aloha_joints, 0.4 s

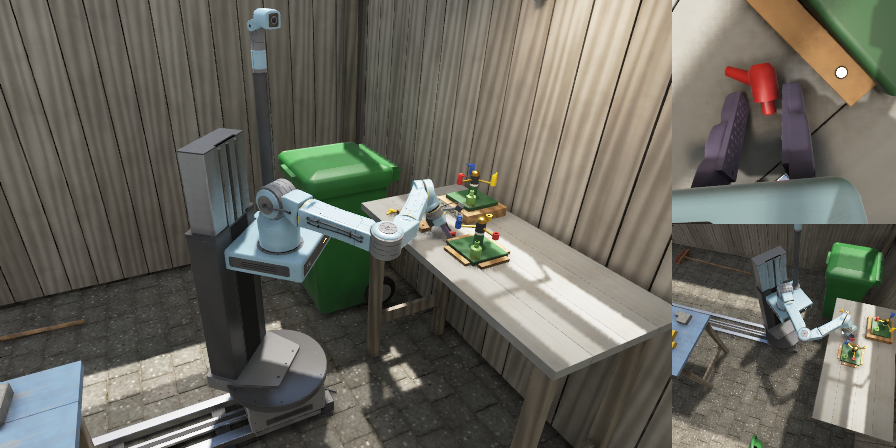R joints 18 97 95 103 86 -109 113, 630 243 16, 56 5 -83, 10 -100 0, 27. Torso joints 526. Base. Camera 656 -1247 832, -26 84 -48, 96 30 0
[0.307, 1.697, 1.664, 1.804, 1.494, -1.906, 1.967, 0.37, 0.526, 0.000, 0.000, 0.000]

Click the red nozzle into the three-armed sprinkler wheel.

[0.307, 1.708, 1.674, 1.803, 1.490, -1.916, 1.963, 0.37, 0.525, 0.000, 0.000, 0.000]
